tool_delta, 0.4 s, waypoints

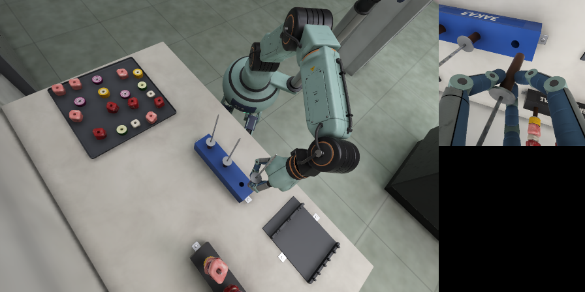R 207 585 162, -35 94 1, 28 12 -95, 12, tips 0 -18 145, 11 6 145, -10 6 146. Base. Camera 743, 15 90 42, 99 -16 0

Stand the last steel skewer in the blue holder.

R502485527506493495488t500512494i484492490m517485487 B500500500
